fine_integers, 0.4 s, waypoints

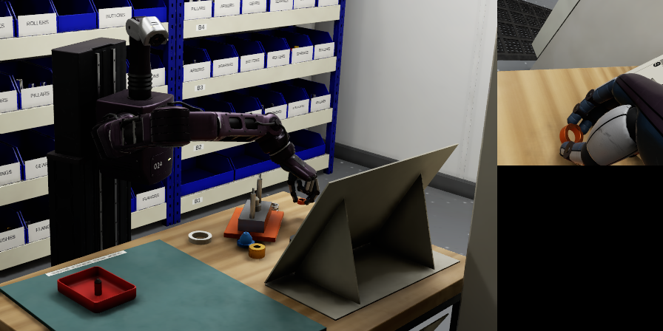R 547 -58 47, 0 0 -100, 97 25 0, 16, tips 13 25 105, 20 54 105, 5 53 105, -8 34 52, -17 33 46. Base. Camera 1176 -1876 759, -37 87 -31, 91 40 4
54694,-5801,4672,-19223,-24799,26,1593,1270,2474,10470,1986,5358,10517,487,5298,10509,-833,3378,5178,-1738,3348,4648,0,0,0

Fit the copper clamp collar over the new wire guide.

52355,-9673,11247,-19249,-24820,50,198,1341,3724,10114,1883,4691,10322,487,4619,10221,-833,3378,4978,-1738,3348,4448,-2,-4,1
